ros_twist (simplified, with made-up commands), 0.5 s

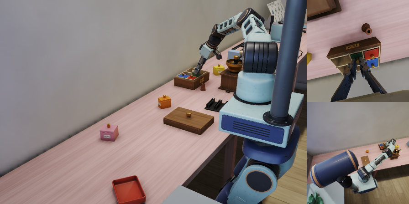R 521 -583 863, 45 -3 -89, 6 100 -1, 12. Base. Camera -217 1052 1504, 49 -76 -43, -85 -53 -3

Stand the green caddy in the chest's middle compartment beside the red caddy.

twist: {linear: {x: 0.000, y: -0.001, z: -0.009}, angular: {x: 0.00, y: 0.00, z: 0.00}}
gripper: {position: 0.027}
cmd_vel: {linear: {x: 0.000, y: 0.000}, angular: {z: 0.000}}
